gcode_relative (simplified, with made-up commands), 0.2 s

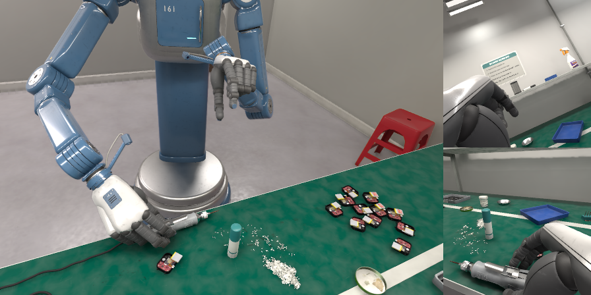R 861 -28 25, -14 56 -81, 92 38 10, 40, tips 21 36 177, 34 96 178, 9 98 178, -14 57 94, -30 55 85. L 685 137 295, 74 -3 -67, -65 -25 -72, 48, tips 21 -19 177, 21 -115 178, 9 -62 105, -14 -57 94, -31 -55 84. Camera 1395 39 654, -82 11 -56, 8 99 7

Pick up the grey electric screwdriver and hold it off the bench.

T1 G91 G1 X0.0 Y0.0 Z0.0 A0.0 B0.0 C0.0 S31.5
T1 M100 (thumb) 0.0 2.3 0.0
T1 M100 (index) 0.0 -3.1 0.0
T1 M100 (middle) 0.1 -3.4 0.2
T2 G91 G1 X0.0 Y0.0 Z0.0 A0.0 B0.0 C0.0 S48.5
